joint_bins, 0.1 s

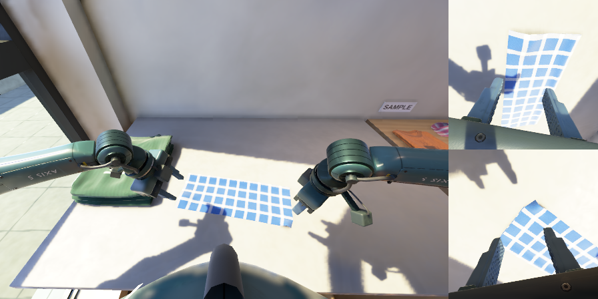R joints 92 61 -104 133 -109 77 -144, 367 -218 926, 20 -1 -98, -61 78 -13, 53. L joints 72 58 -83 122 -104 63 138, 420 144 926, 22 -37 -90, 92 -22 31, 53. Torso joints 406. Base. Head 0 41. Camera 113 0 1342, 75 0 -66, 0 -100 0

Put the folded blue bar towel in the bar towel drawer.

127 125 130 126 131 130 142 123 130 124 128 122 134 133 120 123 128 128 128 128 128 128
